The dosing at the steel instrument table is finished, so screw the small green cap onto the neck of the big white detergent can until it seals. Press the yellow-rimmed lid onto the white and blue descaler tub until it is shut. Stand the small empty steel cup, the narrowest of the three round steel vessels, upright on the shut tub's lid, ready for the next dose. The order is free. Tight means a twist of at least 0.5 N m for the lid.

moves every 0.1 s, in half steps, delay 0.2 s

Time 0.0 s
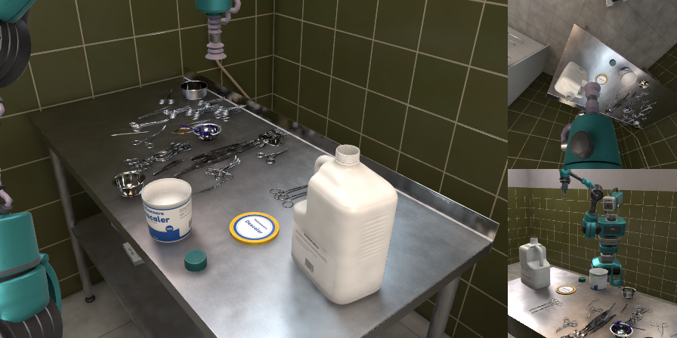C530 R491542388500600500401500514040e431532369

hold
R502502500
R506508504500496498500
R515518509498488494500
R525530514495480490500
R535544520493472488500
R544556525491466485500e503506512
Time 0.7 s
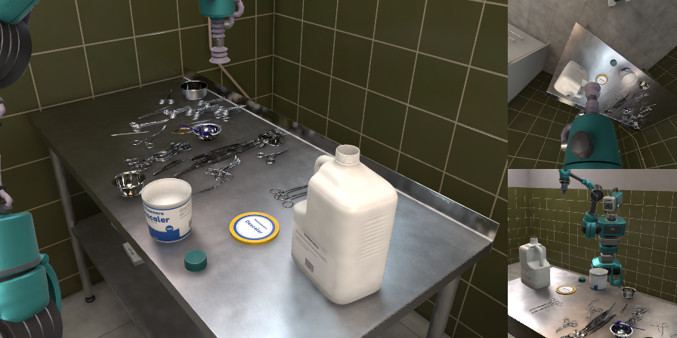C530 R493545389503600499400503508040e430533370

R550566531489460483500e501508512
R552578533487452479500e501510518
R552590535482446477500e497514522
R551598537476440477500e498518526
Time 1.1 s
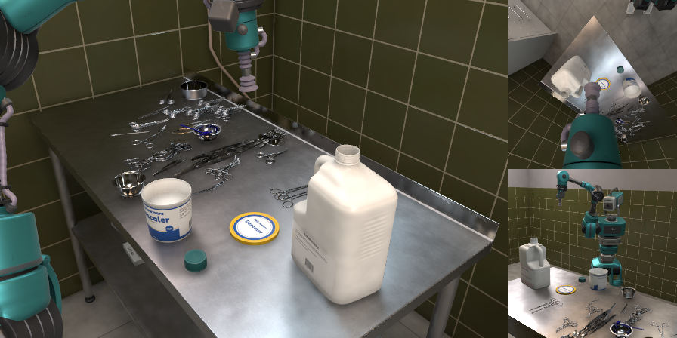C530 R503559395516599494403514480040e431535374

R547602537472436476500e500518526
R543610537470432476500
R532612534466428476500
R522612533464426476500
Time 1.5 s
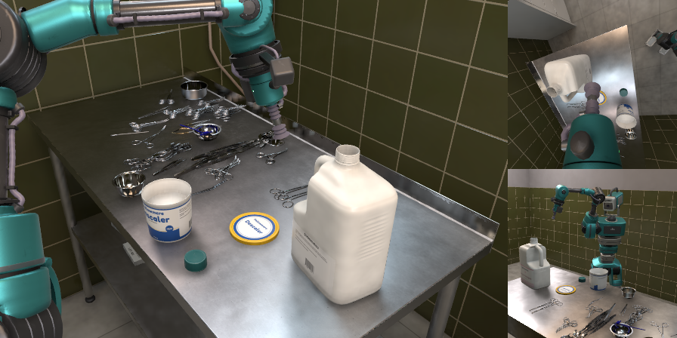C530 R514581403536592488426520435040e432539380

R512612529462426476500
R502608524458426477500e494522524
R491602521459428479500e494524526
R483592519461430481500e495522522
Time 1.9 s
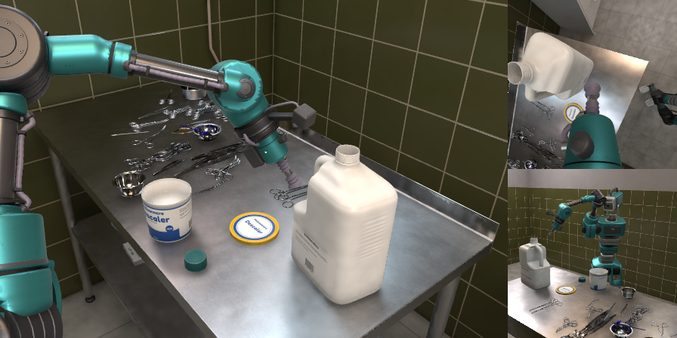C530 R518606410558581490475505403040e431544385

R477582516461434481500
R471574510463438480500
R466562508469444482500
R466554506473452486500e497516514
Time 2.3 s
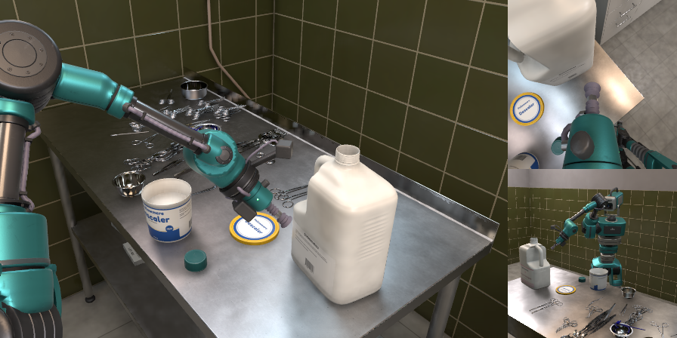C530 R514625413572569500525474407040e431549390

R468544504475458488500e501512510
R472534502481466489500e503510508
R478526499485476491500e500506506
R484514499492484495500e498506504
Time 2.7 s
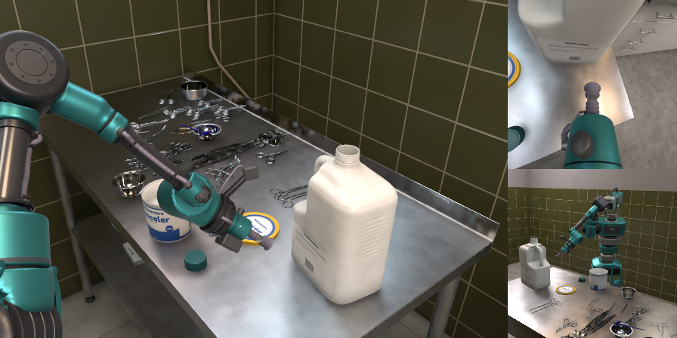C530 R507637415577563513551452428040e430552393

R492508501496492498500e498502502
Re504500500
R500500500500500500500
hold
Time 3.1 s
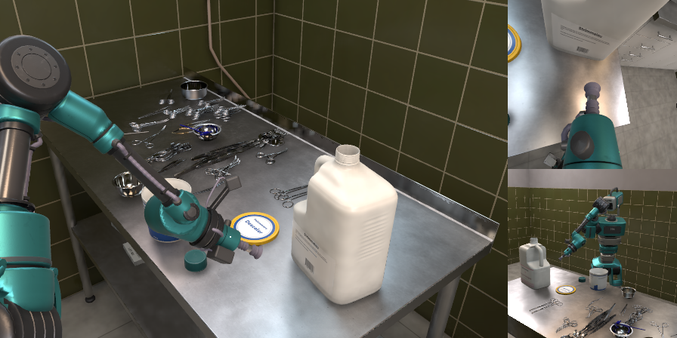C530 R504639415578561517556447437040e430552393

hold
R512504507508496493460
R529510514515494485500
R546516523524492476500
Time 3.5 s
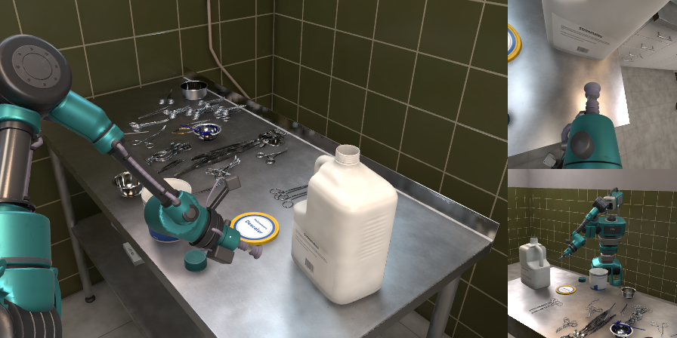C530 R504639415578560518556447436040e431553394

R556518528534488468500
R562518532538486463500
R564516532536486464500
R556510528530488470500e522590533
